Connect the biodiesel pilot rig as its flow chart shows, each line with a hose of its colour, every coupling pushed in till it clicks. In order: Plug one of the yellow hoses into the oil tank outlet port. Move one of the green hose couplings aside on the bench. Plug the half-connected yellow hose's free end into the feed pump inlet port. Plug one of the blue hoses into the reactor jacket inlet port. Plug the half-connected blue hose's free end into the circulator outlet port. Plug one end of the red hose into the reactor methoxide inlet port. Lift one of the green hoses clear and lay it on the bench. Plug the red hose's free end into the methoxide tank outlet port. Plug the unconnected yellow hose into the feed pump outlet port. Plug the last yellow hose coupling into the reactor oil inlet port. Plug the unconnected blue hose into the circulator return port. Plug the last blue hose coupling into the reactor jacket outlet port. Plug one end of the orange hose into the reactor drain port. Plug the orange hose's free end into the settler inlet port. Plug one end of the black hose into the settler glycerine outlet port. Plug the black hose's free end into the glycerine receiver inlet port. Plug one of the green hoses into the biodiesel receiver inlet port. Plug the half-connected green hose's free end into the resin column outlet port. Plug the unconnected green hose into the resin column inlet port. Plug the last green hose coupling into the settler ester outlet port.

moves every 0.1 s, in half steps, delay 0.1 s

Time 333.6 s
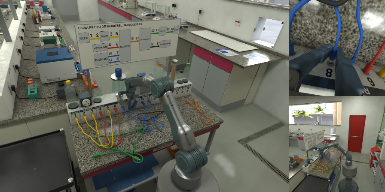C533 R482730545498600505410500457016e531629467

R495498511
R494496513
R494496517
R492500521
R493498519
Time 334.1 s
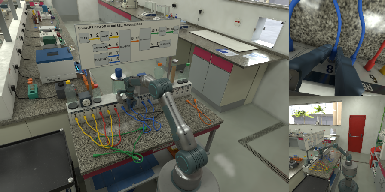C533 R481729548498600504410500457016e529632469

R493500519
R494500517
R498498508
R500498504
hold
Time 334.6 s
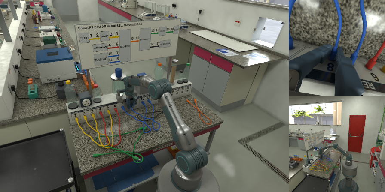C533 R480729549498600504410500457015e528634471

hold
R502498501502500501511
hold
R501498498
R502498496
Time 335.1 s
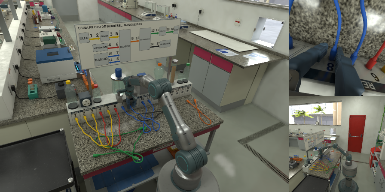C533 R480730549498600504410500456027e529634470

hold
R502496496
hold
hold
R504478493
R511458487
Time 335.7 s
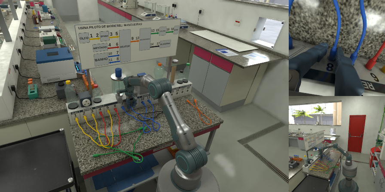C533 R480730549498600505410500457027e529633470

R529442487501502503500
R548440492499506502500
R577450506498512504500
R599464520498516504500
R617476527498518505500
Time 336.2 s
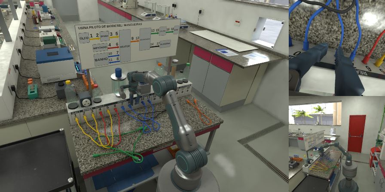C533 R489718547496600505408499460027e536625465

R622478528496518505500
R626482529496518505500
R625484529499518504500
R625486529499520504500
R625486529499520504500
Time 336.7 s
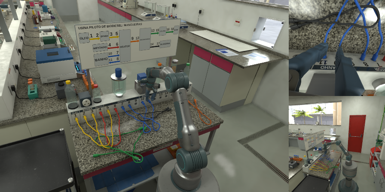C533 R520713555492600504403493476027e551620466

R626486530499520504500
R625486529501520504500
R625486529501518504500
R624488528500518504500
R622488530500520504500
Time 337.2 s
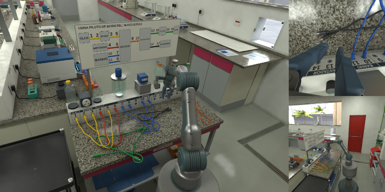C533 R552710563487599505401488493027e566620469

R619488528500520504500
R610488525502518504500
R597488522502514504500
R579490518500512502500
R563492513500510502500
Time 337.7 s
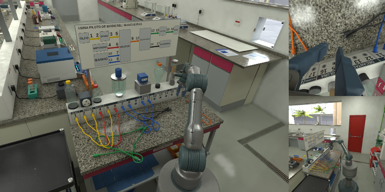C533 R581707571483598507402483509027e580625474

R545494510500508500500
R529494505502506500500
R514496500
R504496497
hold
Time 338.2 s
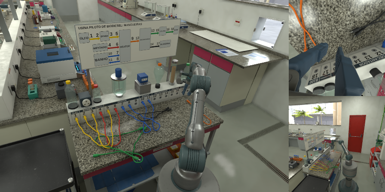C533 R593706573483598508403481515027e585628476

hold
hold
hold
R495496497
hold
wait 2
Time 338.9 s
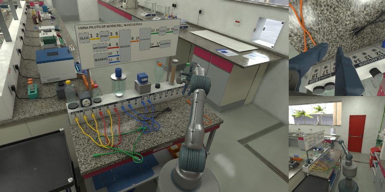C533 R592706573483598509403482515027e585628476

hold
B501492500
B503479500
B505463500
B506451500
B506443500
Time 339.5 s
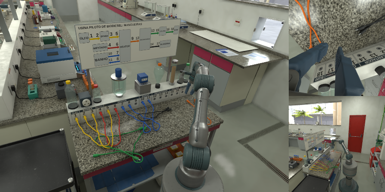C533 R599706577483598509403482515027e592628479

R500498498 B507440501
B507442501
B506449500
B505461499
B503475500
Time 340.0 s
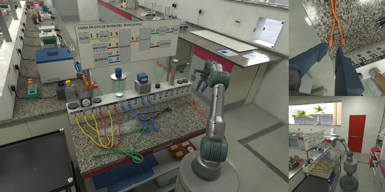C533 R627707591483598508403482515027e618628492

hold
hold
hold
hold
hold
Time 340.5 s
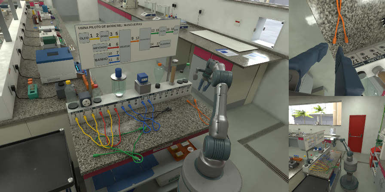C533 R630706593483598509403482515027e623628495

hold
hold
R490506497500490500500
R477518497500478500500
R462534498500464500500
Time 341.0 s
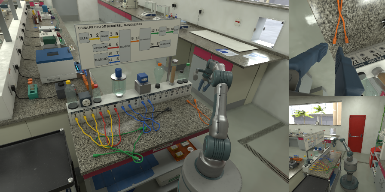C533 R629708593482598508402482510027e623628495

R452544497500456500500
R448548498500452500500
R452544498500454500500
R460536499500460500500
R466530497500466500500
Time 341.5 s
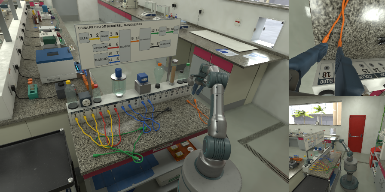C533 R618719593481598500406482472027e619633500

R475520498500476500500
R482512497500484500500
R490504498
hold
hold
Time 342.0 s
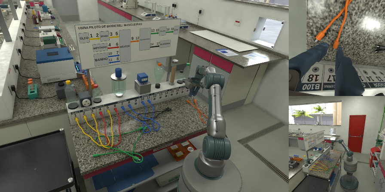C533 R613724593481598497411482457027e617636503

hold
hold
hold
R502498496
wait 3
R488514488
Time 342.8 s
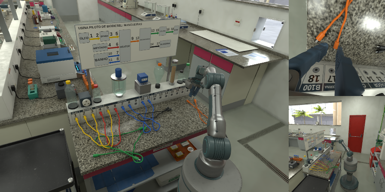C533 R613724593481598497411482458027e617636503

R478532480501498498500
R476546477
R480548481
R487546487
R493540492
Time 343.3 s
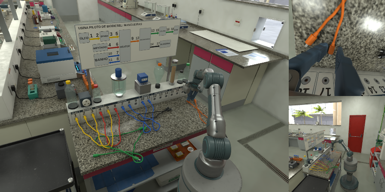C533 R609734589482598497412482457027e615635503

R497530496
R499520497
R499510497
hold
hold
